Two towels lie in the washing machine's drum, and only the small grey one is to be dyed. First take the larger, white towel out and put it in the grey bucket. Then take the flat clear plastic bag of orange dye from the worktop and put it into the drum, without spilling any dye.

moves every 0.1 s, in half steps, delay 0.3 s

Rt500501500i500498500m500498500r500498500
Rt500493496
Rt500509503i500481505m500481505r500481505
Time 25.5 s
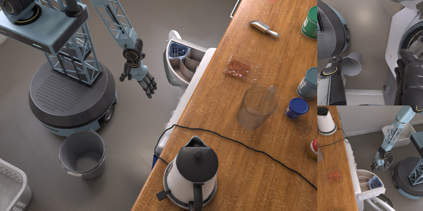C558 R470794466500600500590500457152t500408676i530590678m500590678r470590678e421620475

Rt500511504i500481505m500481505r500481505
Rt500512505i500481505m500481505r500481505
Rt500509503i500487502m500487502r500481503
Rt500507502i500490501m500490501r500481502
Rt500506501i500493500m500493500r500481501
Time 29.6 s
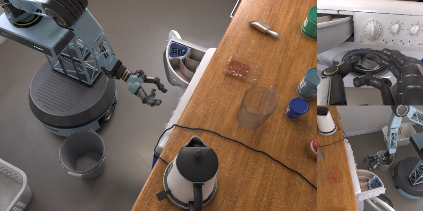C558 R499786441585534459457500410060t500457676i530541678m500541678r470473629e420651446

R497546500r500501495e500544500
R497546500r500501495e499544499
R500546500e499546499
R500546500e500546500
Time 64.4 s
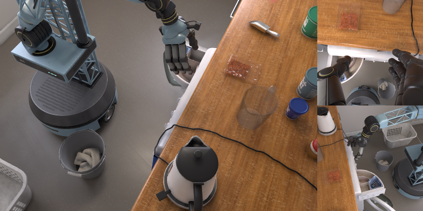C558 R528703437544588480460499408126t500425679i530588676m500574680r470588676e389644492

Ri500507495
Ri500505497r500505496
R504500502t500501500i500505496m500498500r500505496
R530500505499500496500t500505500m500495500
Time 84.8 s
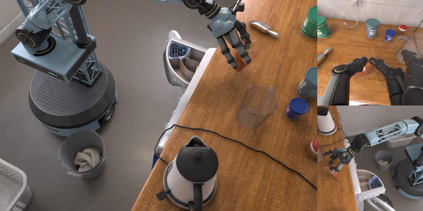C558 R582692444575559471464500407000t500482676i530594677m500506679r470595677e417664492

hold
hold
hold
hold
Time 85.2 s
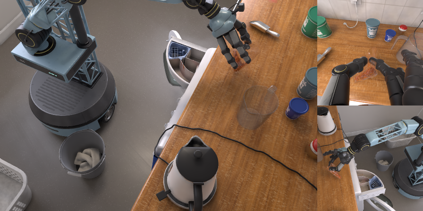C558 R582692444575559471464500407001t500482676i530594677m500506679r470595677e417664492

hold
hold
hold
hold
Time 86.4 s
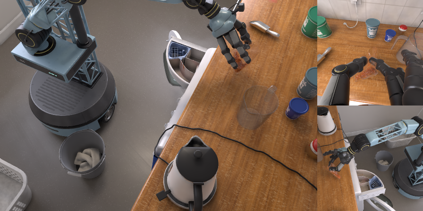C558 R582692444575559471464500407001t500481676i530594677m500506679r470595677e417664492

hold
hold
hold
hold
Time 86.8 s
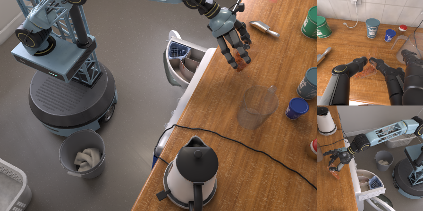C558 R582692444575559471464500407001t500482676i530594677m500506679r470595677e417664492

hold
hold
hold
hold
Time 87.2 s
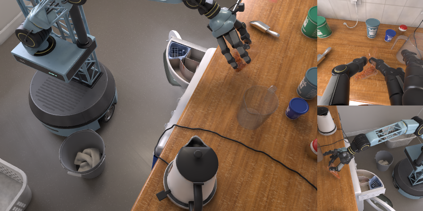C558 R582692444575559471464500407001t500481676i530594677m500506679r470595677e417664492

hold
hold
hold
hold
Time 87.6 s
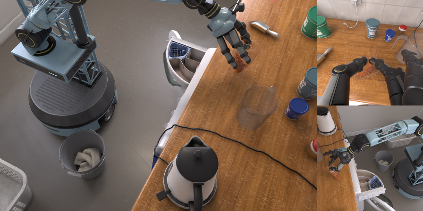C558 R582692444575559471464500407001t500481676i530594677m500505679r470595677e417664492

hold
Re498502489
hold
Re498502483
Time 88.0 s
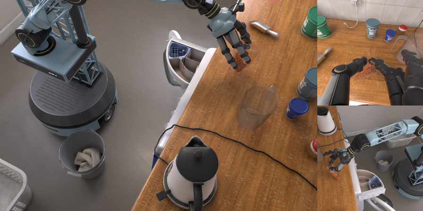C558 R582692444575559471464500407001t500481676i530594677m500505679r470595677e417664492

R491498503
R462498500499498496500
R433496502497498491500
R411494501498496489500t500517493m500475487e396422507
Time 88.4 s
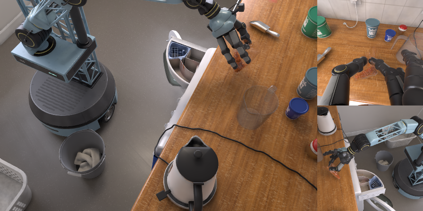C558 R582692444575559471464500407001t500481676i530594677m500505679r470595677e416664489

R402498501496496490500t500520491m500471483e391428506
R395500499496496490500t500523489m500466479e389434508
R389498505498496489500t500526488m500463476e388440515
R387500502498496489500t500528486m500459472e389446522
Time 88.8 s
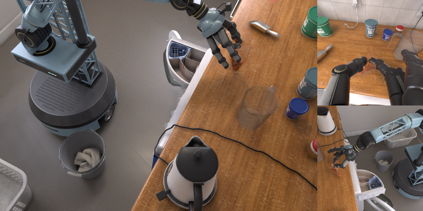C558 R568692444580553471466500406001t500481676i530594677m500505679r470595677e397649491

R390502502496496490500t500531484m500456468e399456526
R400510501496498490500e413466527
R409516500497498491500
R411524499497498491500
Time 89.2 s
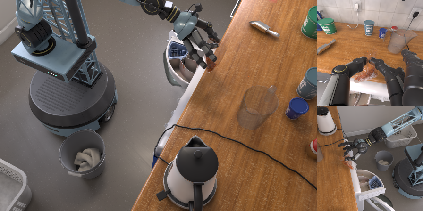C558 R545691445585544471468500405000t500481676i530594677m500505679r470595677e374637496

R397546498496500490500
R387572502498502489500
R394598501498502489500
R410614497497504491500m500456469
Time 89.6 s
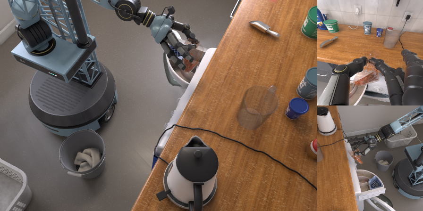C558 R525695445588537471469500405000t500482676i530594677m500505679r470595677e358632503

R427630495497504494500
R439636497499504496500
R450642500499506496500e558518451
R460640502499506496500e574526439
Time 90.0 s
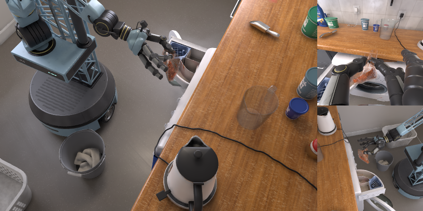C558 R504716445590529468467500406000t500481676i530594677m500504678r470595677e354631506

R473634503499504496500t500529485m500460473r500499500e584536429
R482626501500504497500t500531483m500456469e590546424
R491620505500502497500e594554425
R498612507499502499500r500501500
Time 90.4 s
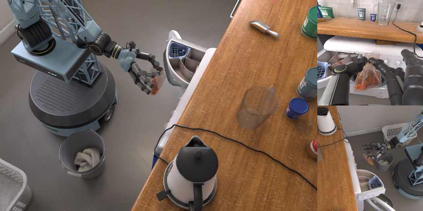C558 R494745445590526465464500407000t500481677i530594677m500504678r470595677e368636493

R501610504499504499500t500531484
R503606506t500529486m500459472
R503606506500502497500t500529485m500458471e593582438
R504604504500502497500t500531484m500456469e595588452
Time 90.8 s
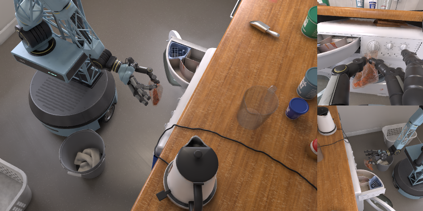C558 R492769446590524463462499407000t500481676i530594677m500505678r470594677e388648478

R506604503499502496500t500528486i500499500m500459472r500499500e597592464
R508604503t500525488m500463477e590600465
R520604498499504499500t500520491i500496502m500470483r500496501
R540602487497504497500t500515494i500497501m500476488
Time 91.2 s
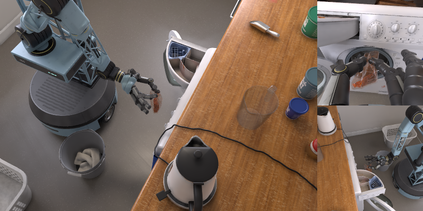C558 R493792447589522461460500408000t500481676i530594677m500505678r470595677e407666468

R561598481499502496500t500517493i500499500m500474486r500499500e570610470
R587584467499502496500t500520491i500502499m500470482r500502499e560598482
R612564458499502496500t500523490m500466479r500503499e548584490
R623550450499502496500t500525488i500503499m500462475e540574493
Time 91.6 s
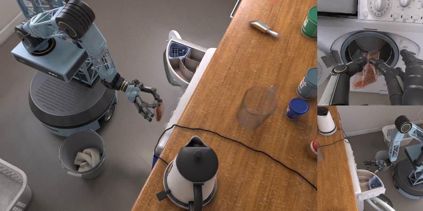C558 R499814445589520459459499409001t500481676i530591678m500506679r470591678e423689460

R625540449499502496500t500528486m500458471e534570495
R619532449499500496500t500531484m500455468r500501500e530564497
R612526450e526560498
R606520453499500499500e521554499
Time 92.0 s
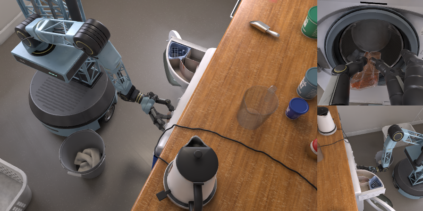C558 R522827436589516458457500410001t500481676i530594677m500505679r470594677e433706458

R600518458500500500500e520554501
R592518466501498504500e516544502
R584518473504496510500e514536503
R580520477507494513500e512528507
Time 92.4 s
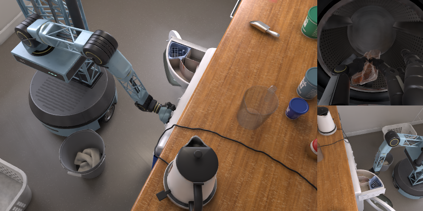C558 R545833425590513458457500410000t500482676i530594677m500505679r470595677e438719458

R576522481508492517500
R567526484508492520500
R557526488508494520500
R546528493506496519500
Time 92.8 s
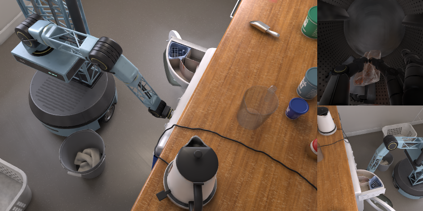C558 R563839420590520461460500408000t500482676i530594677m500505679r470595677e441727459

R538526494507496516500
R533530494508496517500
R529532492506496519500
R526536495506496519500
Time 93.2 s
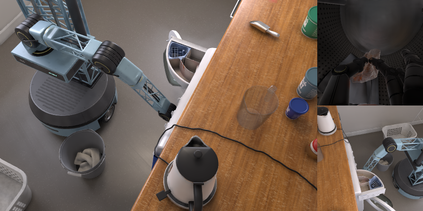C558 R574846417588534466464500407000t500482676i530594677m500505679r470595677e443734459

R524538494505498517500
R521534494505498514500
R519528496504498513500
R510516496503498509500
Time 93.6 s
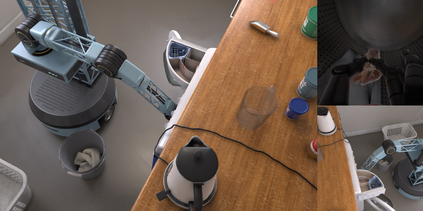C558 R580854416584546470466500406000t500482676i530594677m500505679r470595677e444741460

Rt500528486m500457470r500499500
Rt500522490i500497501m500464478r500497501
Rt500517493i500495502m500471484r500495502
Rt500514494i500497501m500476487r500497501
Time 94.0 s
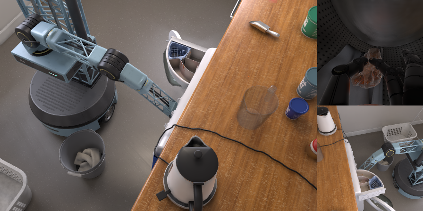C558 R583859415581553473468500405000t500482676i530594677m500506679r470595677e445746461

Ri500501500r500500499
Rr500502499
Ri500503499r500503499
Rt500514495r500503499
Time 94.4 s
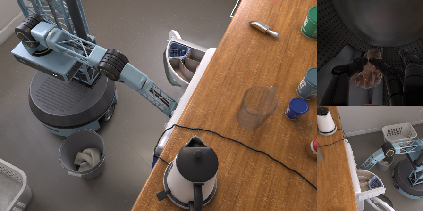C558 R583859415580553473468500405001t500482676i530591678m500506680r470590678e445746461

hold
hold
hold
Rm500475487
